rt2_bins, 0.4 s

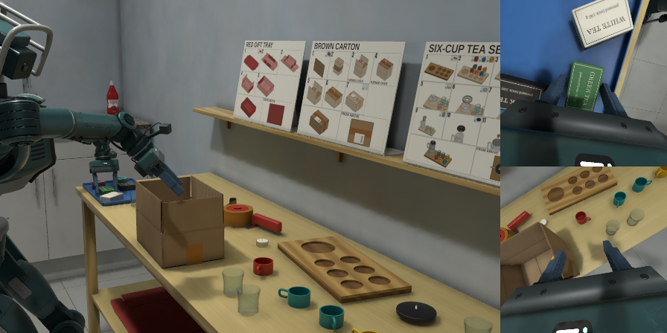R 508 -257 252, 67 0 -74, -1 -100 -1, 70. L 248 628 22, 8 -30 -95, -94 -33 3, 65. Base. Camera 462 -1701 616, 16 96 -21, 99 -16 1

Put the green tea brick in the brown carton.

0 128 128 128 128 128 128 92 128 128 128 130 128 128 111 128 128 128
